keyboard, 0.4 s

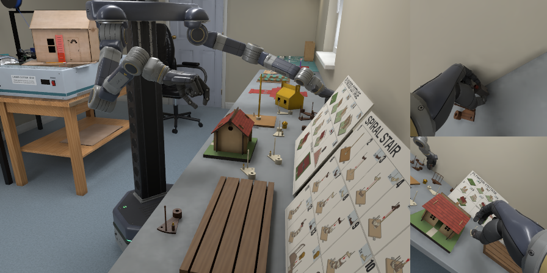R -18 248 990, 46 89 -3, 89 -46 -6, 19, tips 15 30 124, 24 63 125, 6 64 126, -10 40 66, -21 39 59. L 621 408 1416, 28 96 -1, -95 28 17, 19, tips 15 -23 125, 15 -71 126, 6 -43 75, -10 -40 66, -22 -39 59. Base. Camera 438, 0 35 94, 100 0 0

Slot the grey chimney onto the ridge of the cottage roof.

L> x9 thumb 0 -7 0 index 0 6 0
